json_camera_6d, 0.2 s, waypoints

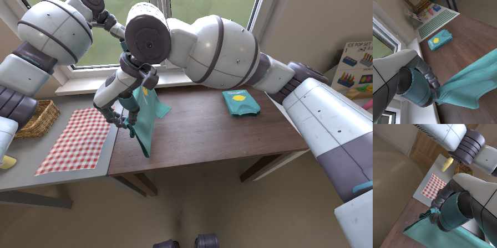R -184 -8 394, 0 61 79, -99 11 -8, 0, tips 21 51 151, 31 69 154, 6 68 153. L -233 -296 622, 1 62 79, -99 11 -8, 0, tips 22 -52 151, 30 -72 154, 6 -69 153. Base. Head -8 52. Camera 563, 0 -62 -79
{"right": {"position": [-0.184, -0.008, 0.394], "rotation": [0.139, 0.785, -0.603, -0.990, 0.113, -0.081], "gripper": 0.000, "thumb": [0.021, 0.051, 0.151], "index": [0.031, 0.069, 0.154], "middle": [0.006, 0.068, 0.153]}, "left": {"position": [-0.233, -0.296, 0.622], "rotation": [0.131, 0.781, -0.611, -0.991, 0.106, -0.076], "gripper": 0.000, "thumb": [0.022, -0.052, 0.151], "index": [0.030, -0.072, 0.154], "middle": [0.006, -0.069, 0.153]}, "base": [0.000, 0.000, 0.000], "head": [-0.140, 0.906]}

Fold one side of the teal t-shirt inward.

{"right": {"position": [-0.193, -0.023, 0.373], "rotation": [0.139, 0.785, -0.603, -0.990, 0.110, -0.085], "gripper": 0.000, "thumb": [0.024, 0.073, 0.142], "index": [0.029, 0.053, 0.147], "middle": [0.007, 0.063, 0.150]}, "left": {"position": [-0.242, -0.311, 0.601], "rotation": [0.127, 0.780, -0.612, -0.992, 0.100, -0.077], "gripper": 0.000, "thumb": [0.024, -0.074, 0.142], "index": [0.029, -0.055, 0.147], "middle": [0.006, -0.063, 0.150]}, "base": [0.000, 0.000, 0.000], "head": [-0.141, 0.906]}
